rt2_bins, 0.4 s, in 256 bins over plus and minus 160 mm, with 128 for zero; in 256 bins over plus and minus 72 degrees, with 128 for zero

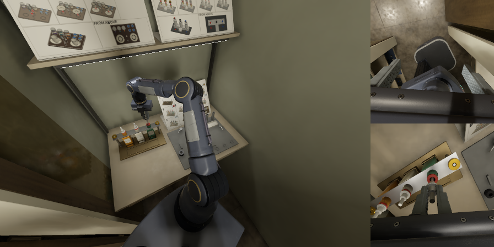R 593 -274 218, -1 2 -100, -73 -68 -1, 14. L 169 385 390, 0 0 -100, 82 -57 0, 110. Base. Head -45 48. Camera 27 -56 779, 47 -47 -75, -71 -70 0

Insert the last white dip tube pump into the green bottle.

0 128 128 107 128 128 128 255 128 128 128 128 128 128 0 128 128 128 128 128
